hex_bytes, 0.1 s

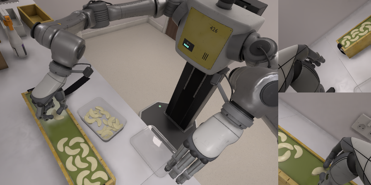R -205 524 340, 7 99 -10, -67 -3 -75, 3, tips 17 38 123, 18 66 123, 7 48 70, -11 46 62. L 185 424 186, 0 100 0, 77 0 64, 104, tips 9 10 133, 25 -112 135, 7 -113 135, -11 -113 131. Camera 632, 11 74 67, 99 -14 0

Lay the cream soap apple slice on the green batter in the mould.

803823875800800800FFF800800800800800800800800800800800800800800800800800800000800800800800800800800800800800800800
